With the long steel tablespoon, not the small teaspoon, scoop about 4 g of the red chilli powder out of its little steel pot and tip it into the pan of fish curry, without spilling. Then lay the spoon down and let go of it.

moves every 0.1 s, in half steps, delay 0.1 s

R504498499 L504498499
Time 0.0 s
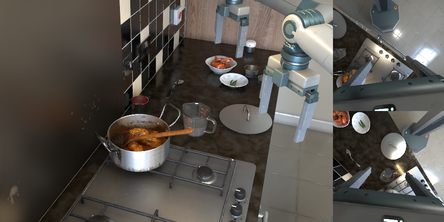C533 R556638562500600500544500410128e593599633 L572639443500600500544500410128e616591373

R504500499 L504502499
R504510499e498510499 L504510499e497514501
R503522499e498522499 L503524499e497526501
R503538499e498536499 L503538499e497540501
R503550499e500546500 L503552499e497550501
R503554499e500550500 L503554499e497556501
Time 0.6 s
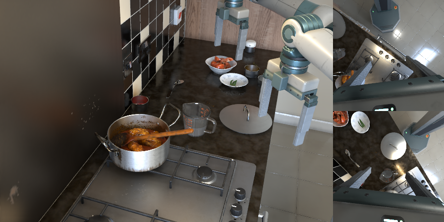C533 R556642562500600500544500410128e593602633 L572642443500600500544500410128e616594373

R504552499e500550500 L504552499e499556502
R504552499e498552499 L504552499e499556502
R504552499e498552499 L504552499e499556502
R504552499e498554499 L503554499e497556501
R503546499e498548499 L503548499e497552501
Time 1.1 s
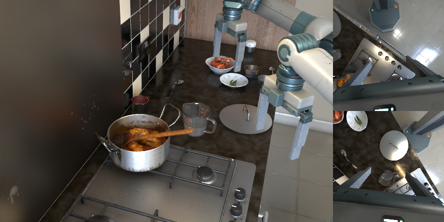C533 R556654562500600500544500410128e593613633 L572654443500600500544500410128e616605373

R503544499e498544499 L503544499e497548501
R503540499e499540497 L503540499e499544502
R504544499e499544497 L504544499e499548502
R504548499e499548497 L504548499e499554502
R503552499e498554499 L503554499e497558501
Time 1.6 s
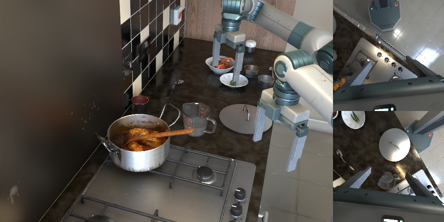C533 R556663562500600500544500410128e593623633 L572664443500600500544500410128e616615373

R503550499e498550499 L503550499e497554501
R503544499e498544499 L503546499e497548501
R503538499e498540499 L504540499e499544502
R504542499e499544497 L504542499e499546502
R504548499e499550497 L504548499e499552502
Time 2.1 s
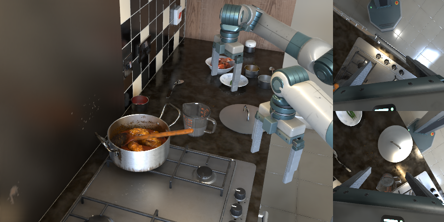C533 R556674562500600500544500410128e593633633 L572674443500600500544500410128e616625373

R503548499e499550497 L503548499e499554504
R503538499e497544497 L503540499e499548504
R503524499 L503526499e499534502
hold
hold
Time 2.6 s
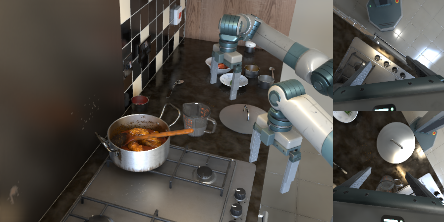C533 R556683562500600500544500410128e593643633 L572683443500600500544500410128e616635373

hold
hold
R496506511500510500497
R487510527500522500490
R473520552501542498500
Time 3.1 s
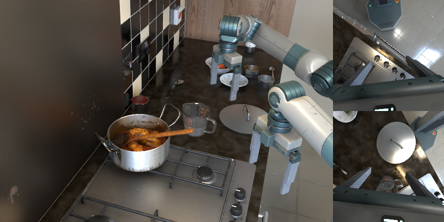C533 R556683562500600500543500410126e593644633 L572684443500600500544500410128e616636373

R460528576503560499492
R450534595503574497500
R443534604503582497491
R442532608504588495500
R444528608504590493492
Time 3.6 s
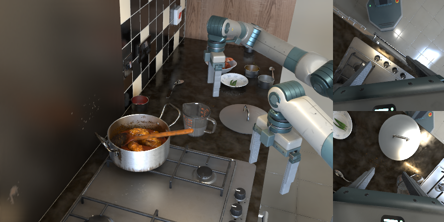C533 R548688575502600500509500400101e597655636 L572684443500600500544500410128e616636373

R445524604503592490500
R447520603504592489491
R448516601502592488500
R447512597500592487492
R448510593496592486500
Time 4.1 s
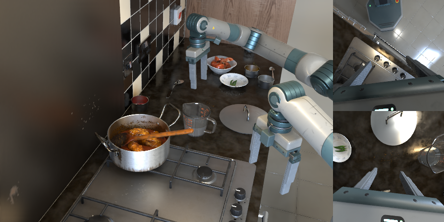C533 R535694599510599497441504419084e599658637 L572684443500600500544500410128e616636373

R449510591494590486492
R448510588491590487500
R448508587490590486491
R447508584485590487500
R446506580482588490494
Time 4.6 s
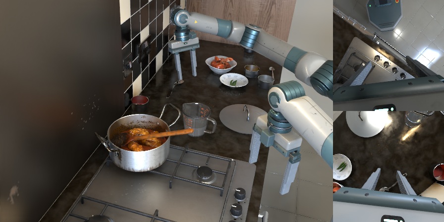C533 R524697618516597482405510471059e596654635 L572684443500600500544500410128e616636373

R447504576481586492500
R449502570481580494497
R459502558485564495500
R471500541490548497500
R482498524496528501500
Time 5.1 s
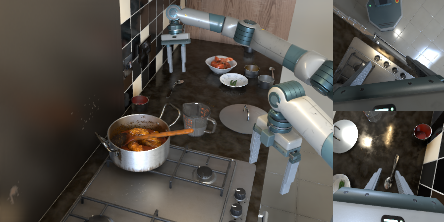C533 R513699633507592461405518526050e589648630 L572684443500600500544500410128e616636373

hold
hold
hold
hold
hold
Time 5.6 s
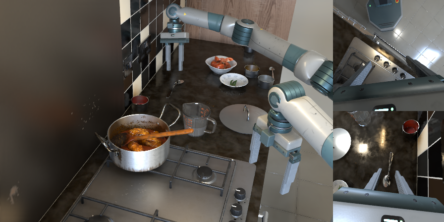C533 R511699637502591459409519537050e587647629 L572684443500600500544500410128e617636373

hold
R505496497
R508494496
hold
R508494496
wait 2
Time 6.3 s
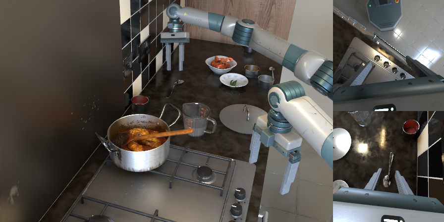C533 R511699636502591459409519537050e587647629 L572684443500600500544500410128e616636373

R505498497500500500496
R504508493
R505520489500500500489
R505542483500502500500
R507560477500502500491
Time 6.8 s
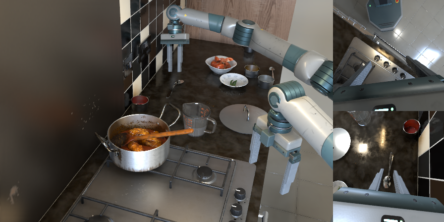C533 R511701635502591459409519537036e588648630 L572684443500600500544500410128e616636373

R506570475500504500500
R505570476500502500497
R508562481
R508550488
R509534492
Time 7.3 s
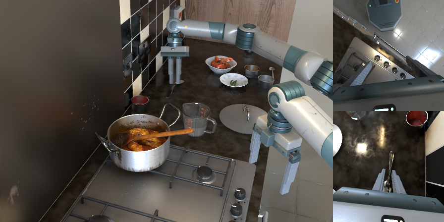C533 R511714631502591459410519538024e592653633 L572684443500600500544500410128e616636373

R506520495
R505510497
hold
R504498499500502500500
L502498501
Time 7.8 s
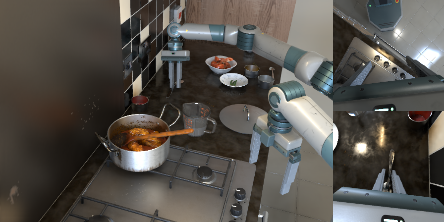C533 R512719631502591459410519538024e593655633 L572684443500600500544500410128e616636373

L502498501
hold
R504498499500500500476
hold
hold
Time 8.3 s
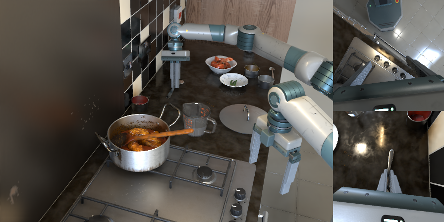C533 R512719631502591459410519539010e593655634 L572684443500600500544500410128e616636373

hold
R507494498 L500496506504500501497e499494504
R509484497 L495492517508502502500e500482506
R517468493 L483484541518504503492e496482511
R524446489 L471474566529506507500e488496517
R532432478497498501500 L460466588539508508490
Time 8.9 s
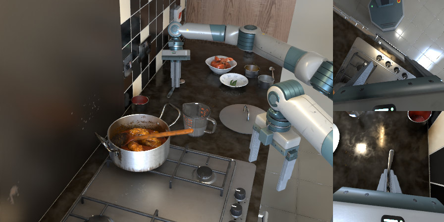C533 R513718630502591459410519539009e594655634 L571683446500600504543504410117e617633373

R535424463493496502500 L454460603545510510500
R536426438486492504500 L449456612549510511491
R536430411479488506500 L448454616551512512500
R536436390474486509500 L448452616551512510490
R537438373470484510500 L449452616551512510500
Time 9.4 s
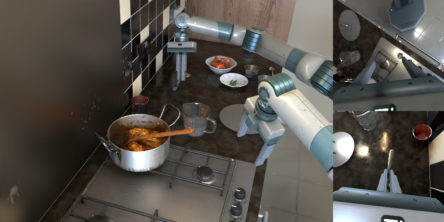C533 R519704621500589454408518535009e602660638 L561675467495594534536533413098e612639378

R536438364467482511500 L449450616551510512491
R536438363467480511500 L448450616553510512500
R537438361467480513500 L448448616553510512490
R537438361465482512500e510516503 L448448614553510510500
R537438361465482512500e504512501 L451448612551510510491
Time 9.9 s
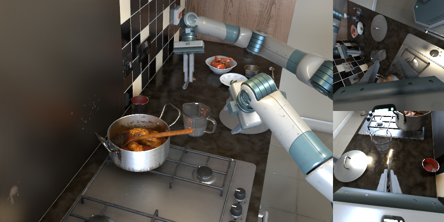C533 R525692595501578437403516520010e607664641 L550665491494575566525565428069e605650388

R537438361465482510500e498508499 L451448611549510511500
R536438363465480510500e494504498 L457456604545508510492e476552578
R536438363465482512500 L465468594537506509500
R535440373467482511500 L477484581527504506494
R532448389472486510500 L488500567
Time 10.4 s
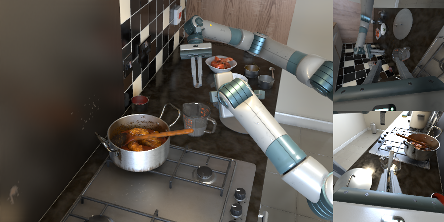C533 R532680567504562422401511503010e608666641 L539656514496549587516586452052e599661403

R524460415479488508500 L494508553
R515474446 L499510537
R509484471491496501500 L501508523502498501500
hold
R504494493 L503500503502500501497
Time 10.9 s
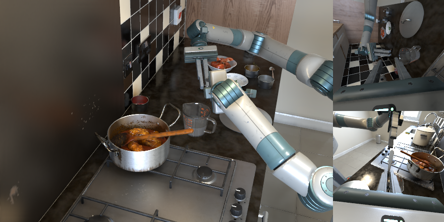C533 R536673551508551414400506495009e606664640 L537657524496543590514589458046e597664411

L504498499500500500497
hold
hold
hold
L503498499
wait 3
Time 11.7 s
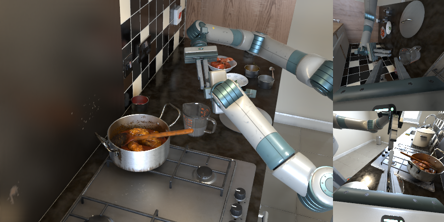C533 R537672550508550414400506494009e606664640 L537658525495543590515589458043e597665412

hold
hold
L507496498
hold
L507496498
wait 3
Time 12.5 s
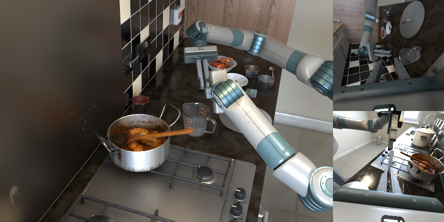C533 R537672550508550414400506494009e606664640 L538658525495543590515589458043e597665411

L503498505500506506500
L501500511500512513500
L499506525500518521500
L499512537499522525500
L499518550498518520500
L501520552498514514500
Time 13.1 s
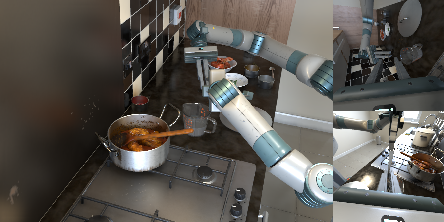C533 R537672550508550414400506494009e606664640 L537659528499543590502590457043e596665416

L502520549
L503518543
L503514530
L504508520
hold
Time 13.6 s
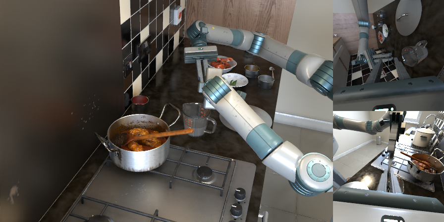C533 R537672550508550414400506494009e606664640 L537663538502544590494590456043e595665426

hold
L504498501499500502500
hold
L504498499499500502460
L504498499500500500460
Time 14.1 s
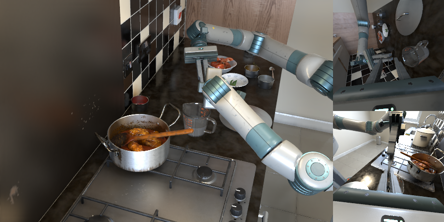C533 R537672550508550414400506494009e606664640 L537664540502544590494590456043e595666427

L503498499500500500465
hold
hold
hold
R504498499499500502527
